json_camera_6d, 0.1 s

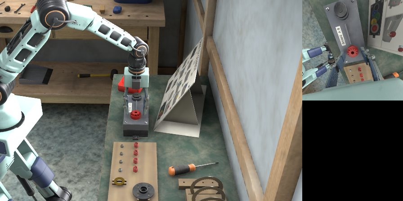R -63 36 1641, -4 83 56, 100 2 3, 59. Base. Camera 1051, 3 -83 -56
{"arm": {"position": [-0.063, 0.036, 1.641], "rotation": [-0.012, -0.558, 0.830, 0.999, 0.024, 0.031], "gripper": 0.059}, "base": [0.000, 0.000, 0.000]}

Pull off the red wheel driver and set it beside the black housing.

{"arm": {"position": [-0.063, 0.045, 1.648], "rotation": [-0.012, -0.558, 0.830, 0.999, 0.023, 0.030], "gripper": 0.059}, "base": [0.000, 0.000, 0.000]}
